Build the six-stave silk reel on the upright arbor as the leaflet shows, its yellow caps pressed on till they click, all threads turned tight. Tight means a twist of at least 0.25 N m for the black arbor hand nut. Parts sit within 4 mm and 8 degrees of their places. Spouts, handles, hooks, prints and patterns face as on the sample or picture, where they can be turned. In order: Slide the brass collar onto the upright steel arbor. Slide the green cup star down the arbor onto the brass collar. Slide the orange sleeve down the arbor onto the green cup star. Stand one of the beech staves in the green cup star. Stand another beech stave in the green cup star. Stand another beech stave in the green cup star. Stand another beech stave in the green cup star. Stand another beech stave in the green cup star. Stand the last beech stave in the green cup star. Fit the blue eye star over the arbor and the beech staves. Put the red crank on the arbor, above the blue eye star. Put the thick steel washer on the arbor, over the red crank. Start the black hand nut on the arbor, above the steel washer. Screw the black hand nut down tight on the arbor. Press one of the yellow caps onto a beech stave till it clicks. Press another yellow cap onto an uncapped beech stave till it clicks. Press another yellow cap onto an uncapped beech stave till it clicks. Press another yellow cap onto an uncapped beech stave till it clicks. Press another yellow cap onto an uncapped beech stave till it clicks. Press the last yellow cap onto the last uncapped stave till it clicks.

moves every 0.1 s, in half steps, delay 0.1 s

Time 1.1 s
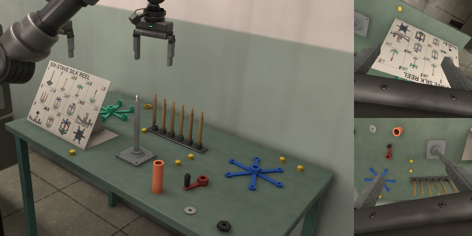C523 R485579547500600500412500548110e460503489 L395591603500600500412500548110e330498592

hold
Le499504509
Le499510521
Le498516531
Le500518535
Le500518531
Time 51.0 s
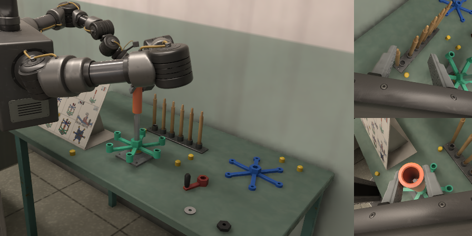C523 R469621588465571561586500550035e499562483 L477627645576564488485500401057e383569699

R500604500
R500596500e509552512
R498580500
R500560500
R500540500
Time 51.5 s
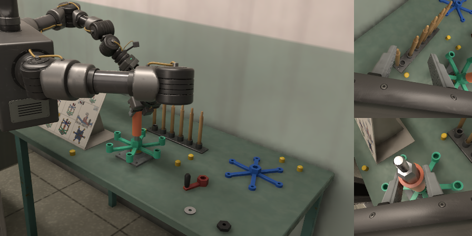C523 R469644588465571561586500550035e502576485 L477627645576564488485500401057e383570699

R500522500
hold
hold
hold
R498498500500498500518 L500500500500500500475
hold
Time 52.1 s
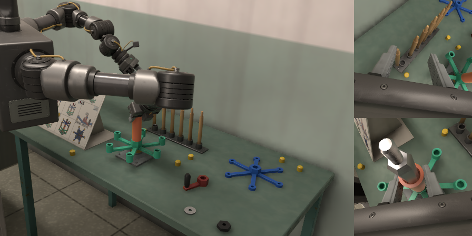C523 R469648588465571561586500550035e502580486 L477627645576564488485500401057e383569699

hold
R500500500
hold
hold
R504492492 L500502502502500504500
R511476478 L500504506502500510500
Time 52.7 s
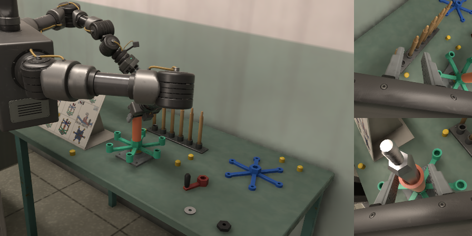C523 R469648588464571561586500551053e502579486 L477627645576564488485500401032e383570699

R522456461 L499508512503500520500
R533442445 L499512516505502528500
R539434434 L501516520507502532500
R545432428e466464420 L501520522506502534500
R547436426 L501522524506500534500
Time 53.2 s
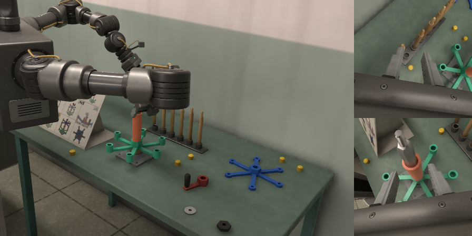C523 R475637578464571561586499551053e498574474 L477630648564576490484500401032e387564695

R549438424 L501524522506500534500
R550444422 L503526518505500530500
R552448420 L507528512503500522500
R554452420 L508522506501500512500
R554458422 L504514504502500506500
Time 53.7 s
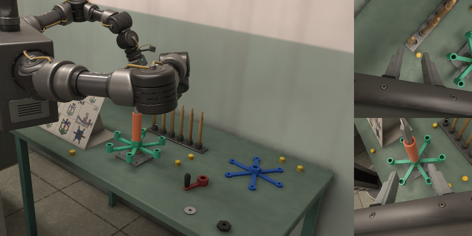C523 R486623560464571561586499551053e489570457 L478636653542590493483500401032e397560688

R545476434498500500500
R530502453
R517516473
R509514488
hold
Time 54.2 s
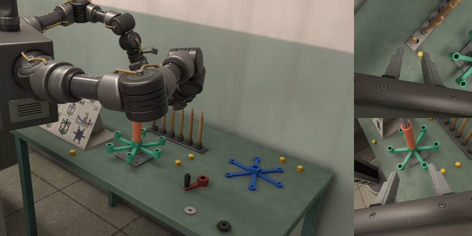C523 R496619546464571561586500551053e484571449 L478637653540592493483500401032e398561686

hold
hold
hold
L510522498
L518544497
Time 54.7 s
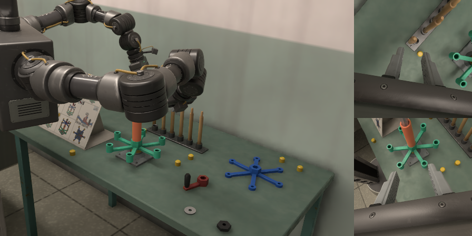C523 R496619545464571561586500551053e484571449 L478637653540591493483500401032e398561686

L524562495
L528560495
L526560495
L524554497
L518544497
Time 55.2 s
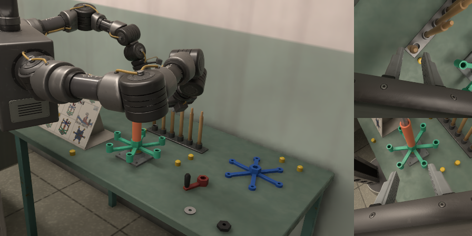C523 R496620545464571561586500551053e484571449 L484650652540592493483500401032e404570684

L514534499
L508520498
hold
hold
hold
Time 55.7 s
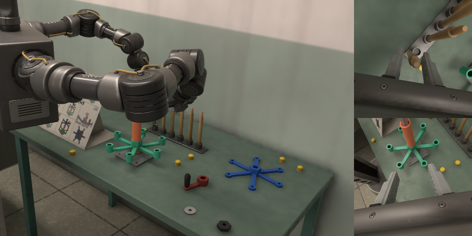C523 R496620545464571561586500551053e484571449 L487657652540591493483500401032e407575682

hold
hold
hold
L498500500
hold
hold
hold
L500500500500500500468
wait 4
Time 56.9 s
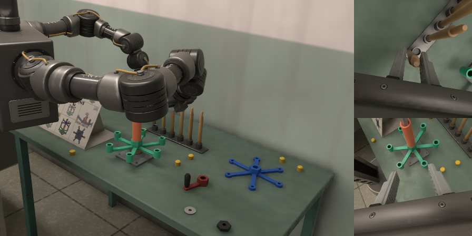C523 R496620545464571561586500551053e484571449 L487657652540591493483500401017e407575682

hold
L500486502
L500464500
L496442496e494458500
L491434484500502500500e492448498
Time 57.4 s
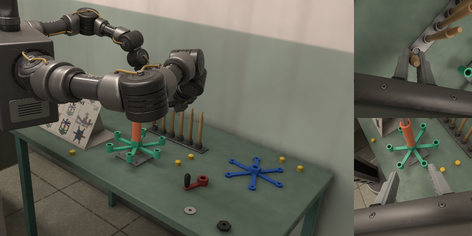C523 R496620546464571561586500551053e484571449 L487655652540591493483500401015e406573682

L480438463500506500500
L467452438500510500500
R500498500 L456464416500514500500
L448476406500516500500
L445482395500518500500
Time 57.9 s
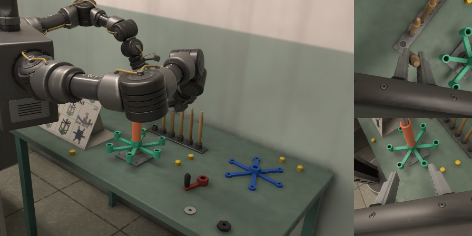C523 R496619545464571561586500551053e484571449 L480641639540591491476501403015e405563681

L443486393500518502500
L443488389498518502500
L441488389498518502500
L441488389500518500500e530476453
L441486389500518500500e533472443
